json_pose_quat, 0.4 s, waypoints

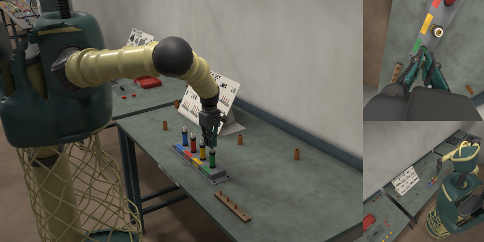R 583 -246 155, 0 0 -100, 87 49 0, 8. Base. Camera 253 -1682 957, 13 89 -43, 98 -17 -5
{"arm": {"position": [0.583, -0.246, 0.155], "rotation": [0.001, -0.506, -0.863, 0.000], "gripper": 0.008}, "base": [0.000, 0.000, 0.000]}

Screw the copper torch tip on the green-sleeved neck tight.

{"arm": {"position": [0.588, -0.245, 0.155], "rotation": [0.000, -0.640, -0.768, -0.001], "gripper": 0.000}}
